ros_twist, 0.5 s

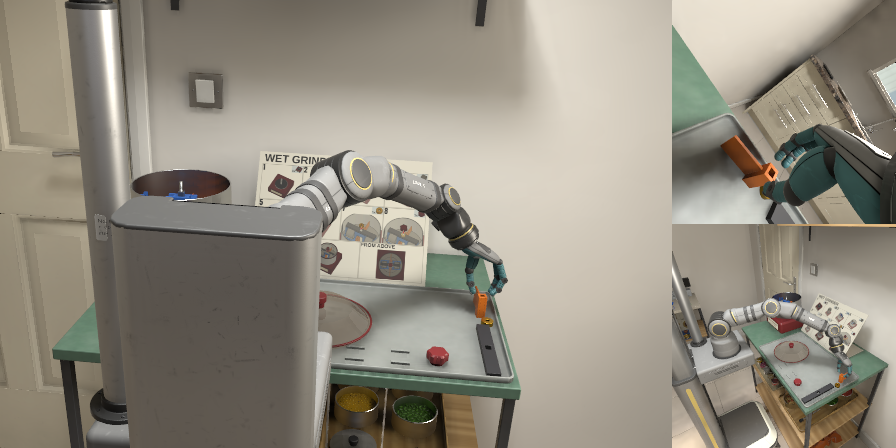R 517 -395 868, -13 -1 -99, 8 -100 0, 27, tips 12 19 105, 20 59 105, 6 60 105. Base. Camera -782 -162 1506, 93 6 -37, 8 -100 4

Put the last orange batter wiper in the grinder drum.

twist: {linear: {x: 0.001, y: 0.000, z: -0.022}, angular: {x: 0.00, y: 0.00, z: 0.00}}
gripper: {position: 0.027}
thumb: {thumb_x: 0.000, thumb_y: 0.000, thumb_z: 0.000}
index: {index_x: 0.000, index_y: 0.000, index_z: 0.000}
middle: {middle_x: 0.000, middle_y: 0.000, middle_z: 0.000}
cmd_vel: {linear: {x: 0.000, y: 0.000}, angular: {z: 0.000}}
